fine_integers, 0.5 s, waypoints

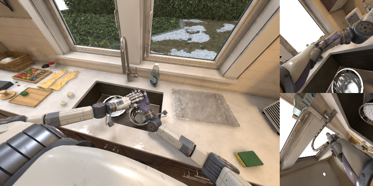R 499 169 1128, 30 36 88, 56 68 -47, 29, tips 56 104 74, 27 143 97, 4 153 102, -18 145 97, -39 121 88. L 438 203 1003, 46 -37 -81, -62 51 -59, 29, tips 55 -104 74, 27 -143 97, 5 -154 101, -17 -144 98, -40 -122 85. Base. Head 22 48. Camera 122 30 1549, 62 25 -74, 38 -93 0
49893,16886,112757,-4687,1678,-6715,2916,5564,10400,7435,2669,14322,9669,410,15309,10209,-1775,14480,9733,-3950,12069,8809,43774,20259,100256,-11802,24921,-8150,2929,5544,-10412,7413,2700,-14323,9707,474,-15359,10120,-1724,-14440,9779,-3994,-12212,8526,0,0,0,3854,8389

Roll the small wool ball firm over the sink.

49945,16880,112797,-4688,1702,-6707,2956,5563,10422,7447,2662,14325,9664,391,15360,10169,-1751,14476,9757,-3997,12293,8499,47166,18887,100173,-11834,24938,-8113,2785,5505,-10380,7421,2618,-14296,9734,369,-15073,10397,-1692,-14425,9780,-4009,-12352,8372,-1,18,-1,3849,8389
